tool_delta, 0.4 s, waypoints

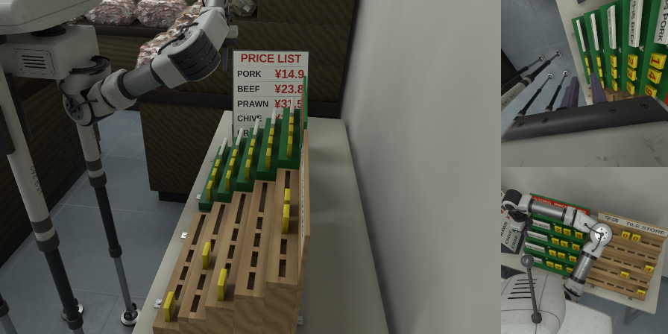R -86 386 1191, 1 100 0, 99 -1 -11, 22. Base. Camera 783, 2 54 84, 100 -3 0

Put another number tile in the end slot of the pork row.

done
